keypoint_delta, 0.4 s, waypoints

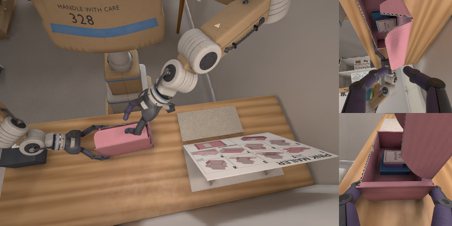R -217 714 159, 84 53 14, 16 0 -99, 110, tips 0 -63 147, 0 64 148. L -95 511 173, -60 76 -24, 23 -13 -97, 29, tips 0 23 146, 0 -22 147. Base. Camera 754, 7 92 38, 100 -7 0

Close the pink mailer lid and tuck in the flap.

R499501500503501485498501514t500520502i500467502 L514525436491515543489488552t500501500i500500500 B500500500
